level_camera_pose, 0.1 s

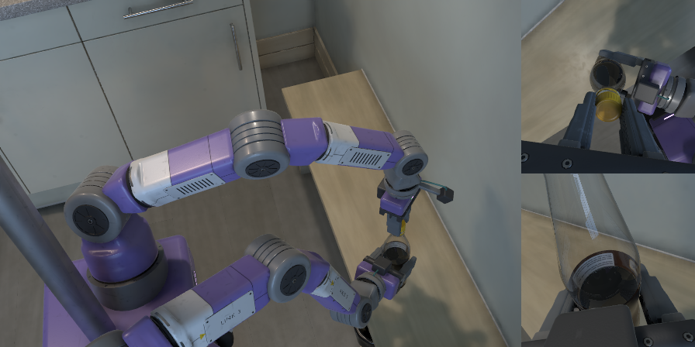R 173 1236 774, 56 34 76, 81 0 -59, 63. L 166 1085 765, 0 100 0, -56 0 -83, 31. Camera 1329, -9 75 65, 99 12 0
R543809444556534576581500441063 L542771441500600500444500417031

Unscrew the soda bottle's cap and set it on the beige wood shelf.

R543809444556534576580500441054 L542771441500600500445500417000
